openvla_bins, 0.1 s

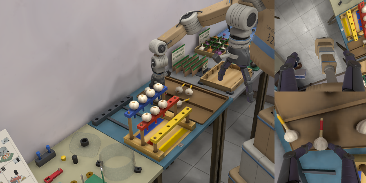R 105 28 1698, -2 75 66, 59 54 -60, 43, tips 0 -30 146, 0 29 147. L 314 -14 1014, 8 84 54, -40 -47 79, 126, tips 0 75 146, 0 -74 147. Base. Camera 994, -8 -84 -54

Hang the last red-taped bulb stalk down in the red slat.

128 130 130 128 128 128 68 128 129 128 128 126 128 128 128 128 128 128 128 255 128 128 128 128 128 128 128 128 128
